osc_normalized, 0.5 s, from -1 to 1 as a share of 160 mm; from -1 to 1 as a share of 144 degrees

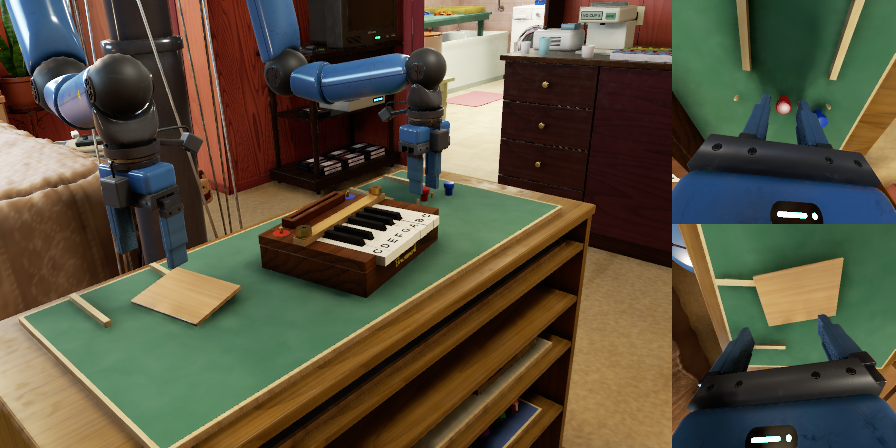R 553 -129 94, 0 0 -100, 85 53 0, 90. L 408 416 44, 0 0 -100, -26 97 0, 38. Base. Camera 1330 -205 423, -84 39 -38, 44 90 -5

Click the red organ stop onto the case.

[0.000, 0.000, 0.000, 0.000, 0.000, 0.000, -0.91, 0.001, -0.001, -0.025, 0.002, -0.002, 0.000, 1.00, 0.000, 0.000, 0.000]
